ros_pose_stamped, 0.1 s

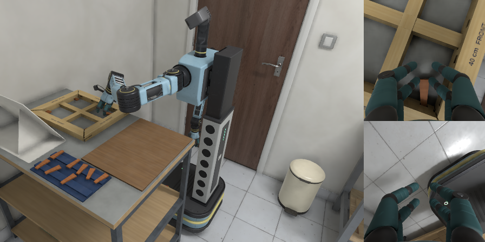R 149 -281 373, 0 0 -100, -83 56 0, 20, tips 19 -18 131, 19 18 131, -19 18 131, -19 -18 131. L 440 351 877, 37 13 -92, 34 -94 0, 27, tips 19 21 131, 19 -22 131, -19 -16 132, -19 16 133. Base. Camera -518 1255 1634, 39 -75 -53, -86 -50 8
right_pose: {position: {x: 0.1494, y: -0.2808, z: 0.3730}, orientation: {x: 0.469, y: -0.883, z: -0.001, w: 0.002}}
right_gripper: {position: 0.0197}
right_thumb: {thumb_x: 0.0186, thumb_y: -0.0179, thumb_z: 0.1313}
right_index: {index_x: 0.0186, index_y: 0.0180, index_z: 0.1313}
right_middle: {middle_x: -0.0186, middle_y: 0.0180, middle_z: 0.1313}
right_ring: {ring_x: -0.0186, ring_y: -0.0180, ring_z: 0.1313}
left_pose: {position: {x: 0.4398, y: 0.3511, z: 0.8768}, orientation: {x: -0.965, y: -0.170, z: -0.196, w: 0.034}}
left_gripper: {position: 0.0268}
left_thumb: {thumb_x: 0.0186, thumb_y: 0.0215, thumb_z: 0.1311}
left_index: {index_x: 0.0186, index_y: -0.0216, index_z: 0.1312}
left_middle: {middle_x: -0.0186, middle_y: -0.0164, middle_z: 0.1325}
left_ring: {ring_x: -0.0186, ring_y: 0.0163, ring_z: 0.1325}
base: {forward: 0.0000, left: 0.0000, turn_left: 0.000}

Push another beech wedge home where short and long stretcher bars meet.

right_pose: {position: {x: 0.1495, y: -0.2809, z: 0.3729}, orientation: {x: 0.469, y: -0.883, z: -0.001, w: 0.001}}
right_gripper: {position: 0.0198}
right_thumb: {thumb_x: 0.0186, thumb_y: -0.0180, thumb_z: 0.1313}
right_index: {index_x: 0.0186, index_y: 0.0180, index_z: 0.1315}
right_middle: {middle_x: -0.0186, middle_y: 0.0180, middle_z: 0.1315}
right_ring: {ring_x: -0.0186, ring_y: -0.0180, ring_z: 0.1315}
left_pose: {position: {x: 0.4378, y: 0.3502, z: 0.8763}, orientation: {x: -0.965, y: -0.170, z: -0.195, w: 0.034}}
left_gripper: {position: 0.0266}
left_index: {index_x: 0.0186, index_y: -0.0209, index_z: 0.1311}
left_middle: {middle_x: -0.0186, middle_y: -0.0030, middle_z: 0.1280}
left_ring: {ring_x: -0.0186, ring_y: 0.0028, ring_z: 0.1280}
base: {forward: -0.0001, left: 0.0000, turn_left: 0.000}
